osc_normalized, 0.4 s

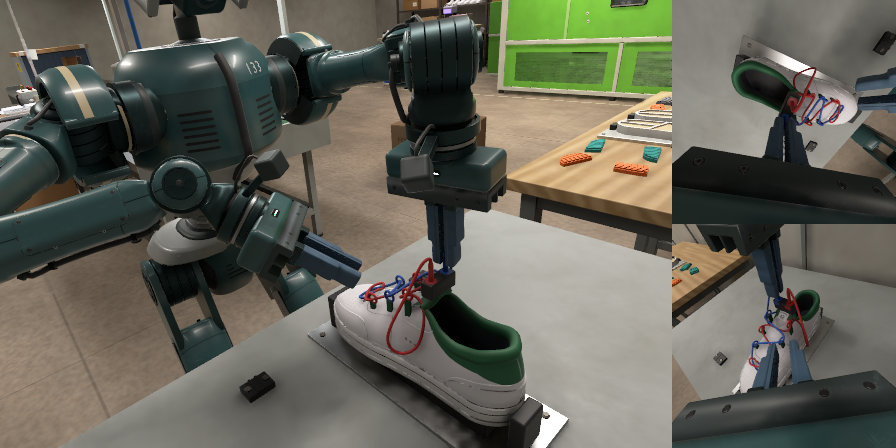R 483 -68 173, 59 58 -56, 71 -71 1, 16. L 564 10 192, -1 7 -100, -99 -17 0, 4. Base. Camera 822 -339 447, -71 55 -44, 65 76 -11

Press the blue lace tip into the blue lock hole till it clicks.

[0.000, 0.000, 0.000, 0.000, 0.000, 0.000, 0.70, 0.000, 0.002, 0.011, 0.000, 0.000, 0.000, 1.00, 0.000, 0.000, 0.000]
